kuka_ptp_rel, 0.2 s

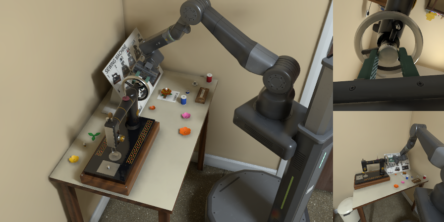R joints -19 73 55 81 102 -151, 521 375 235, -55 84 1, -77 -50 -39, 35. Torso joints 531. Base. Camera -559 1095 1231, 58 -47 -67, -63 -77 0

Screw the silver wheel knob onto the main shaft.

PTP_REL {A1 0.03, A2 -0.07, A3 0.13, A4 -0.05, A5 -0.07, A6 22.84}
GRIP(29.5)
